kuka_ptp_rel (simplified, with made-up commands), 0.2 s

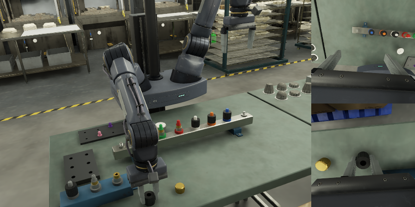R joints 7 75 -8 39 -14 64 -3, 664 -281 842, -1 0 -100, 0 -100 0, 32. L joints -12 7 4 97 -20 82 19, 395 207 1185, 0 0 -100, 0 -100 0, 110. Torso joints 585. Base. Camera 1267 -440 1437, -86 29 -41, 34 94 -7

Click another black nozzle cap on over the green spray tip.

R: PTP_REL {A1 -0.20, A2 -0.69, A3 -0.03, A4 0.76, A5 -0.01, A6 -0.03, A7 0.10}
R: GRIP(21.5)
